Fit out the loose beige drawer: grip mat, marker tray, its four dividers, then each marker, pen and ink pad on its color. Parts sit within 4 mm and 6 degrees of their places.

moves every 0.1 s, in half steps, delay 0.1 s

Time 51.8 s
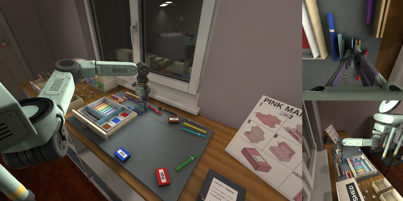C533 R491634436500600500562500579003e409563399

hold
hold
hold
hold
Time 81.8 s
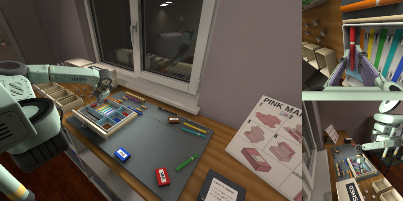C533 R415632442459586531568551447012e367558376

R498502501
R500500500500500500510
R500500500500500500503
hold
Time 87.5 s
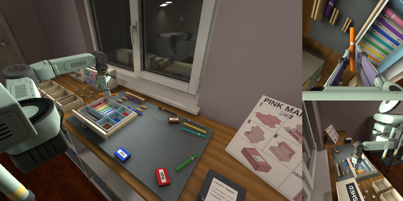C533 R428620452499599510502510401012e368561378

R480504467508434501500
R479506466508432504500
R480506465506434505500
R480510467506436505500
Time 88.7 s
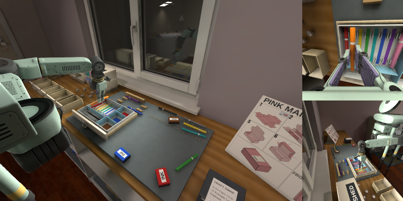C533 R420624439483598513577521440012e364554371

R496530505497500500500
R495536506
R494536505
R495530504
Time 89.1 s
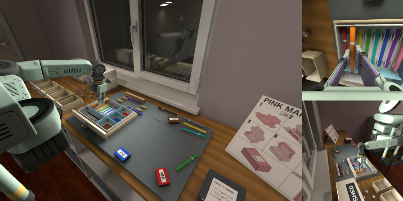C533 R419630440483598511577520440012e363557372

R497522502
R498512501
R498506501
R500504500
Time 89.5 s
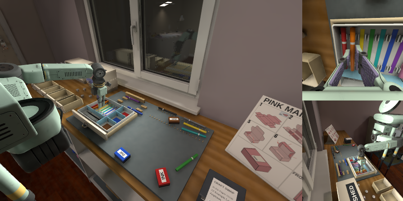C533 R418634440483598512577521440012e363559372

R500502500500500500510
R500500500500500500503
hold
R500500500
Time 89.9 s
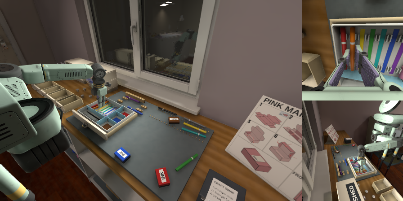C533 R418634440483598512577521440016e363559373

hold
hold
hold
hold
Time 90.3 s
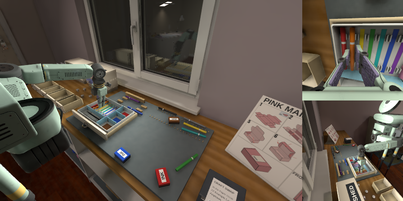C533 R418634440483598512577521440016e363559373

R505474496
R512448493
R526444488
R544458481500504500505
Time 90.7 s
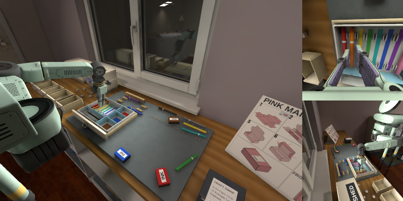C533 R420627439483598512577521440016e364555372

R570472473500516500500
R594478465500526500500
R602486462500532500500
R605492462500534500500e544498537
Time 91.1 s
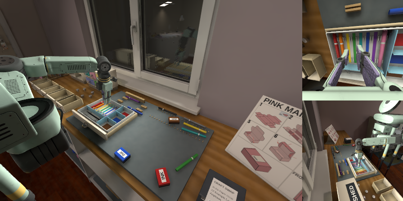C533 R433622434484598514571521433021e368552375

R602496462500534500500e548502539
R606500461500534500500e555504541
R605500462500532500500
R605502462499534498500
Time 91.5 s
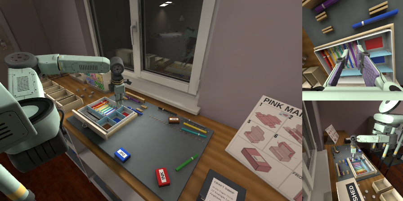C533 R455621426487598517552521417021e379551383

R603502463500534497500
R606504461500534497500
R606506461500534500500
R605506462500534500500
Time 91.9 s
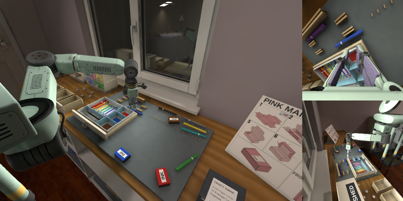C533 R477621418493598520531521407021e393552391

R606506464502534499500
R606506461500534497500
R606506461499534498500
R603508463500534500500
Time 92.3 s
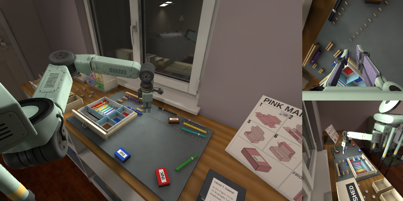C533 R502623409498598521504521402021e416554398

R603508463502532499500
R606506461500534497500
R605506462500534497500
R603508463502534499500
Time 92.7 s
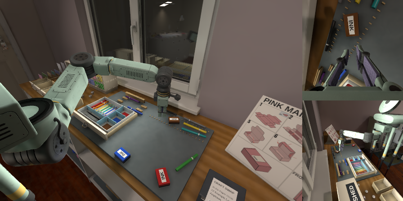C533 R522624402503598521483521404021e430556399

R605508462502534499500
R606506461500534497500
R605506462500532497500
R599506464500532497500
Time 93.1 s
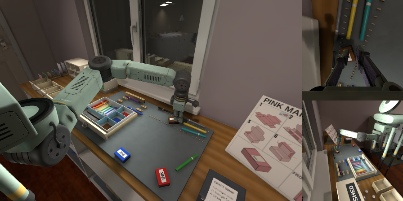C533 R544626394508598520460522411021e450559397

R582504469500526500500
R560500479500518500500
R531500488
R510500497500502497500
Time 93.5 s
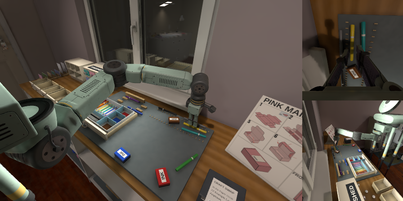C533 R561627387512598518444521420021e465562392

hold
hold
R500520503502502499500
R499542508
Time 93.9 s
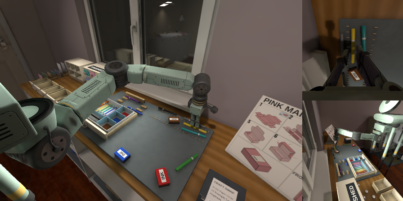C533 R563627387513598518443522421021e466562392

R500550510
R505544509
R504528505
R502514503
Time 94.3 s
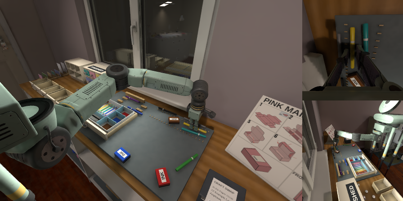C533 R563635388513597518443523421021e466567392

hold
R500502500
R500502500500500500489
hold
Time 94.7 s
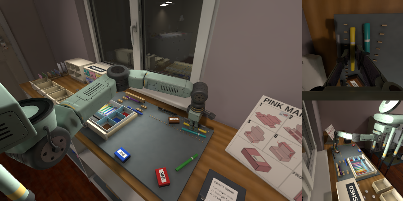C533 R563637389513597519443523421020e466567392

hold
hold
hold
hold
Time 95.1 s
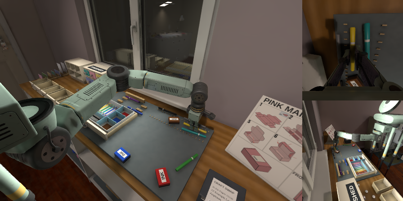C533 R563637389513597519443523421013e466568392

R500500500500500500496
R500500500500500500504
hold
hold
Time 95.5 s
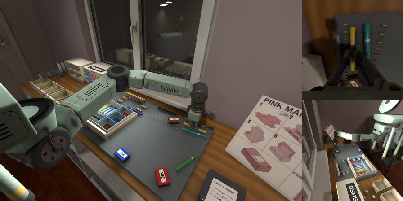C533 R563637389513597519443523421013e466568392

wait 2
R500488500
R497476500
R485462504
R469454512500498500500
R442450522500488500500
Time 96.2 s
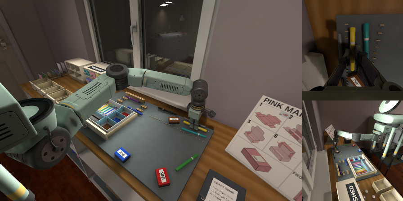C533 R562633389513597519443523421013e465565393

R418456528500478500500
R403464532498470501500e416476522
R397472534498466501500
R396480535498464501500
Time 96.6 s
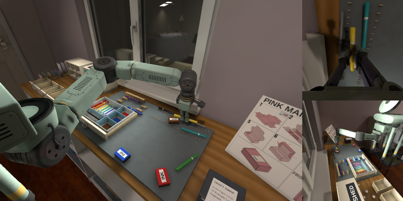C533 R547624394512597520454523414013e451559397

R394486536498464501500
R394488536498464501500
R394490536498464501500
R397492534500466503500
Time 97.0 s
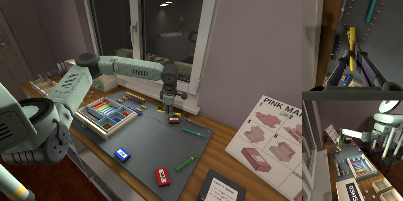C533 R522620403506597522480523405013e427554398

R394492536500464503500
R396494535498464501500
R394496536498466501500
R396498535498466501500
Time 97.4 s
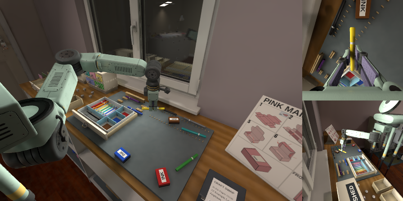C533 R500618410500598522505522403013e408551395

R397498534500466500500
R396500535500466500500
R396502535498466501500
R394502536498464501500
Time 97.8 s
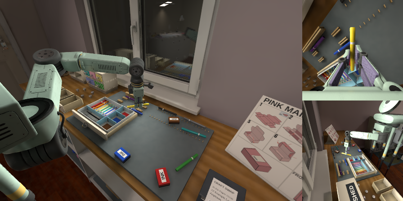C533 R481618416495598521525522406013e395550391

R397504534500466503500e433504466
R397504534501466502500
R397506534500466500500
R397508534500466500500
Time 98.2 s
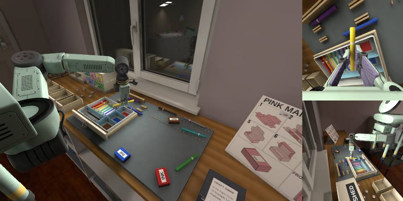C533 R459619424490598519548522415013e380551383

R396512535498464501500
R396514535498466501500
R402516533501468502500
R417514526501474502500
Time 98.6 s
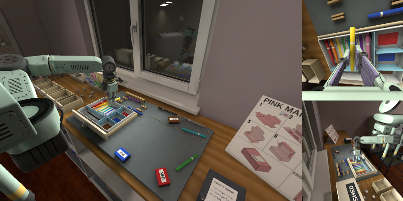C533 R438621431486598515568521429013e369552376

R441514518500482500500
R472508509500492500500
hold
hold
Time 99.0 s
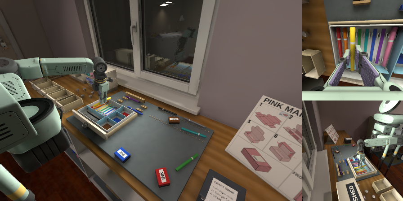C533 R424624435484598513577521440013e364553371

hold
hold
hold
R497516502498498501500
R496532505
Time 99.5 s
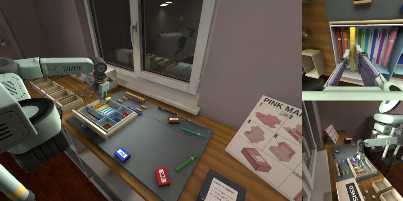C533 R424624435484598513577521440013e364553371

R495540506
R494536505
R494530502
R497522502
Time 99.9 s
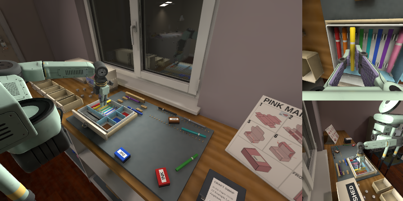C533 R423632436483598512577521440013e364557373

R497512502
R498506501
hold
R500502500500500500510
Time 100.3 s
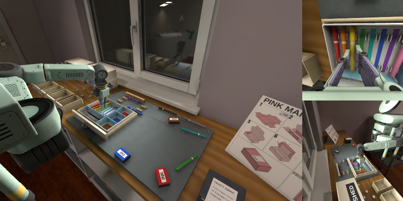C533 R423634436483598512577521440013e364558373

R500500500500500500503
hold
hold
hold
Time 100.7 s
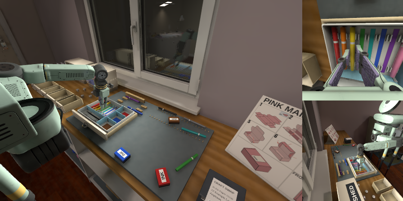C533 R423634436483598512577521440016e364558373

hold
hold
R505474496
R511448491
